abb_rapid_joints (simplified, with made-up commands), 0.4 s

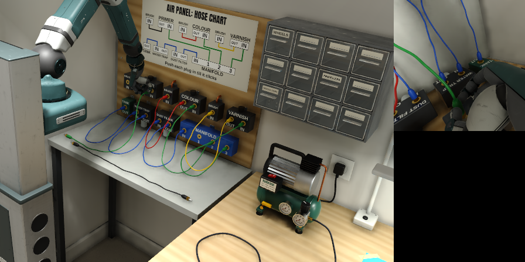R joints -9 42 105 10 -101, 626 54 209, 51 -52 -68, -2 79 -61, 3, tips 18 34 106, 18 58 108, 6 44 65. Torso joints 770. Camera -746 -1068 897, 77 47 -43, 56 -82 10
MoveAbsJ [-9.1,41.6,104.6,9.9,-100.8], v10, fine, tool0;
g_MoveTo 2.5;
Set_thumb [17.9,33.6,106.2];
Set_index [18.5,57.9,107.8];
Set_middle [6.4,44.3,65.1];
Set_torso [769.6];

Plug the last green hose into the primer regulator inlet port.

MoveAbsJ [-8.9,43.2,101.2,13.6,-103.0], v40, fine, tool0;
g_MoveTo 0.0;
Set_thumb [19.3,53.6,95.3];
Set_index [22.4,38.7,94.7];
Set_middle [6.4,45.3,63.0];
